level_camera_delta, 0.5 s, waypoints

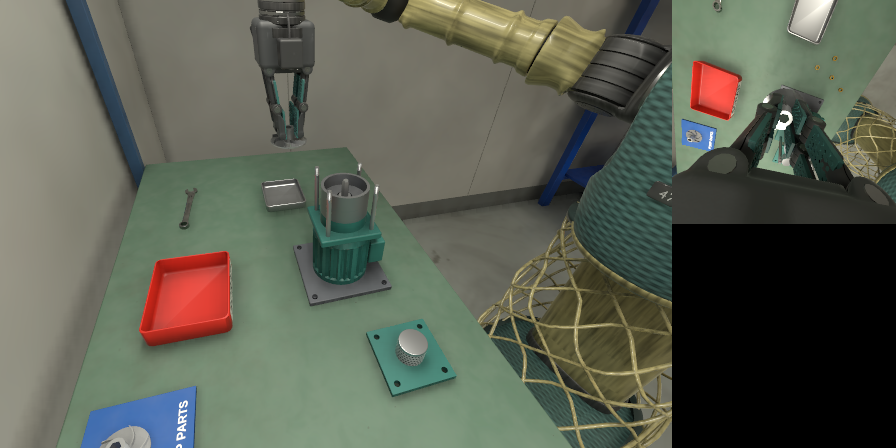R -71 202 530, 1 100 0, 94 -1 34, 15. Camera 1234, 3 61 79, 100 -5 0

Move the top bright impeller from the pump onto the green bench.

R446607534500497501485
